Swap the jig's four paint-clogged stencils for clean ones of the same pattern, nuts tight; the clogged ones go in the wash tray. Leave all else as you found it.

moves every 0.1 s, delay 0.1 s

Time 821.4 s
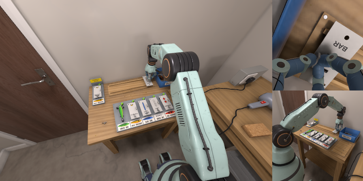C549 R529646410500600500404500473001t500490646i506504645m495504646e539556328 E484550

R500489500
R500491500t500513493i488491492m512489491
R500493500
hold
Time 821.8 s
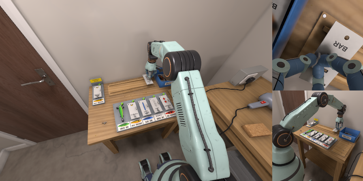C549 R529641410500600500404500473001t500490646i506504645m495504646e539555327 E484550

hold
hold
R499492499
R497484496
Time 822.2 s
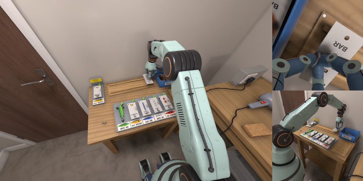C549 R529640410500600500404500473001t500490646i506504645m494504646e539554327 E484550

R489483483i489490492m511488491
R481488469
R473493458
R469498452
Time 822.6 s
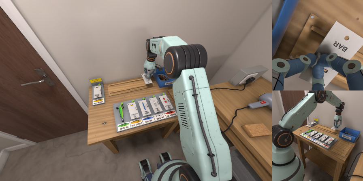C549 R524634403500600500404500473001t500489646i506504645m494504646e537546321 E484550

R467500449
R467499449499500499500
R467499449
R467500449499500499500
